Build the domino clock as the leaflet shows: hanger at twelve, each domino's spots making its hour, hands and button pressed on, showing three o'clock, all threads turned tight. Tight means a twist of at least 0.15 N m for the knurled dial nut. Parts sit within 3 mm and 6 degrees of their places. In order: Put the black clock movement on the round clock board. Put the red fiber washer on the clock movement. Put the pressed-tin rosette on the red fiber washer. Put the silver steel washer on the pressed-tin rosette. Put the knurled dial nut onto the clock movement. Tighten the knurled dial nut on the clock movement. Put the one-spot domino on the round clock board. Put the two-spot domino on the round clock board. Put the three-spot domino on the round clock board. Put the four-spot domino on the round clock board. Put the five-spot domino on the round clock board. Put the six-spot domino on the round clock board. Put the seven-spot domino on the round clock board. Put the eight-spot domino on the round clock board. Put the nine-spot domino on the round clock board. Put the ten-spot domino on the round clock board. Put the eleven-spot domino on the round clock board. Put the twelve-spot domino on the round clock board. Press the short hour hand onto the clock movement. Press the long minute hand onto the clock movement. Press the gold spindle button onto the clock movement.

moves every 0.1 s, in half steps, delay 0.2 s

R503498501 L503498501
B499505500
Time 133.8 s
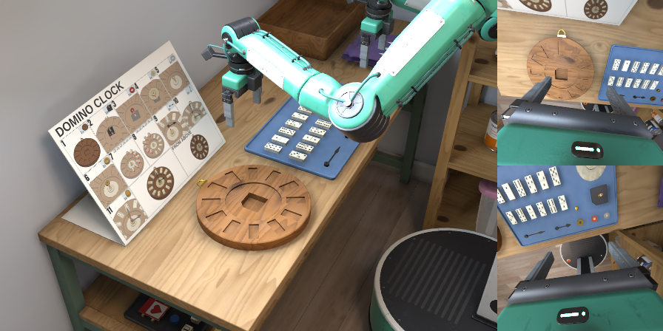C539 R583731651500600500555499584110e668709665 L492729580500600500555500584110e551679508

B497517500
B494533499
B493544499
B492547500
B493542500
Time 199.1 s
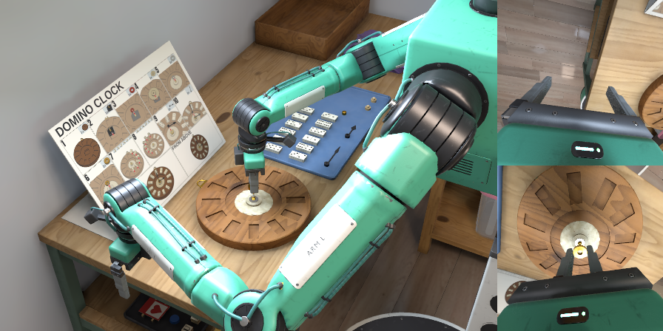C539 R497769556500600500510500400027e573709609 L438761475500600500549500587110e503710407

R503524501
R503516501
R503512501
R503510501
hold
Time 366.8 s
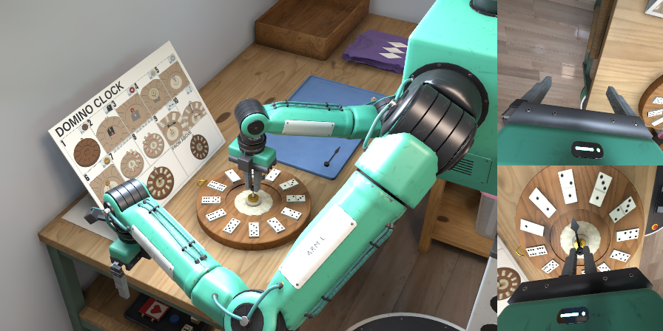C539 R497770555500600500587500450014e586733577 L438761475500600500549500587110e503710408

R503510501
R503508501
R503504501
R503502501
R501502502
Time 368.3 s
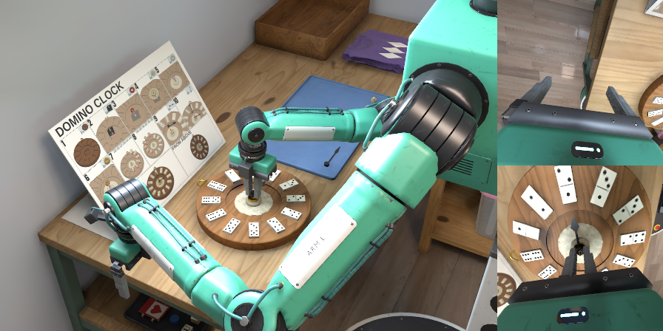C539 R497775555500600500587500450014e587733576 L438761475500600500549500587110e503710408

R503516501
R503518501
R503518501
hold
R503512501
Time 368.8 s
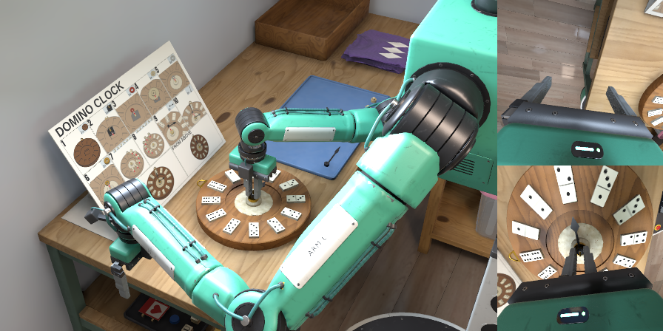C539 R497776555500600500587500450014e587733576 L439761475500600500549500587110e503710408

R503506501
R503504501
R503500501
hold
hold
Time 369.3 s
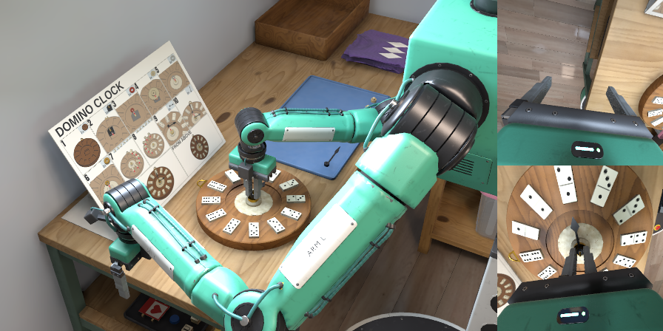C539 R497776555500600500587500450014e587733575 L438761475500600500549500587110e503710408

R503500501500500500510
R503500501500500500508
hold
hold
R503490501
R503480501
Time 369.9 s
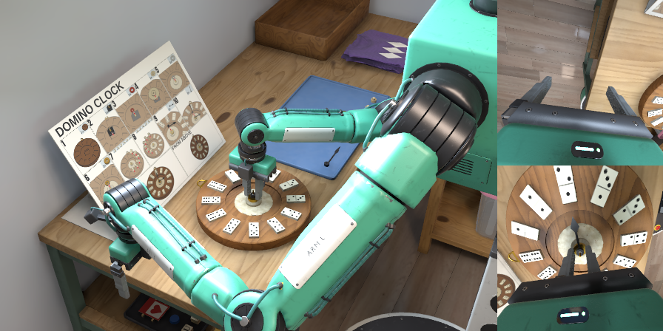C539 R497776555500600500587499450022e587733575 L438761475500600500549500587110e503710408

R503464501e490492511
R503450501
R504452502
R508472505500500500500
R520488516
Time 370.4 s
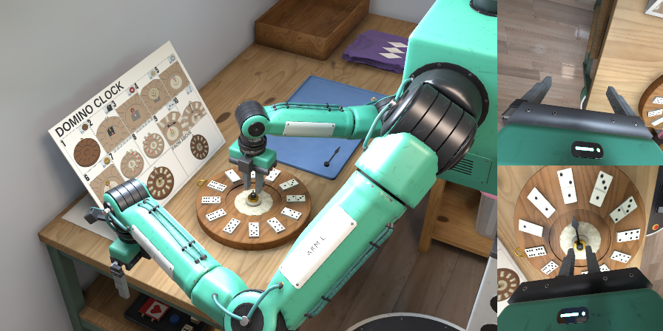C539 R497769555500600500587500450022e586732577 L438761475500600500549500587110e503710408

R537496529
R558500547
R578500564
R593500576500500500503e586512557
R598500580e593506562
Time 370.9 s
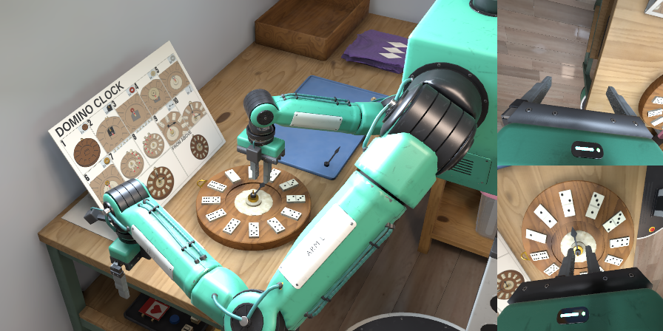C539 R504765561500600500587500450022e592734581 L438761475500600500549500587110e503710408

R600500584e597498557
R601504583e602492554
R599514579
R597526579
R579534566
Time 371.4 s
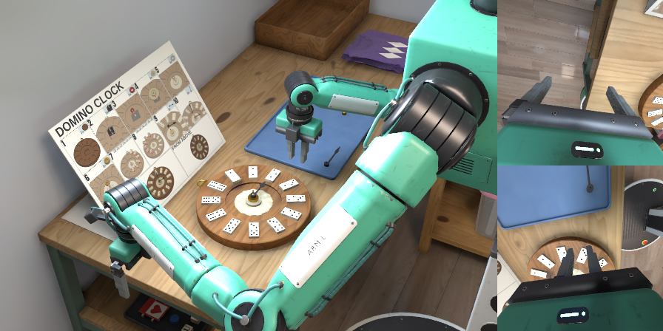C539 R529766582499600500587500450025e618735595 L438761475500600500549500587110e503710408

R562542551
R542540533
R523534518
R509522506500498500500
R503512501
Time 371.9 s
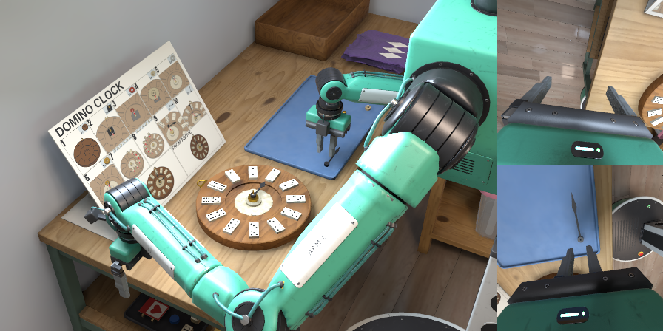C539 R548775597500600500587500450025e641732602 L439761475500600500549500587110e503710408

hold
hold
hold
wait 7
R502504499
R502512499
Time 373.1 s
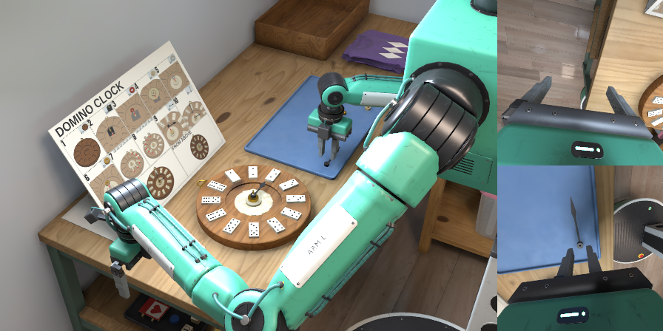C539 R549778598500600500587500451025e642731602 L439761475500600500549500587110e503710408

R502524499
R500532500e497502499
R502528499
R501516502
R503506501
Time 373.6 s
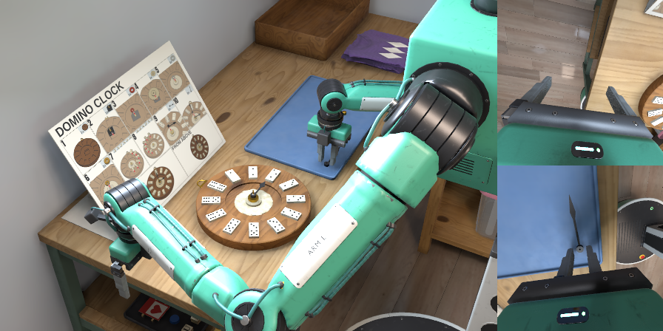C539 R548784598500600500587500451025e642732601 L439761475500600500549500587110e503710408

R502502499500502500482
R502500499
hold
hold
hold
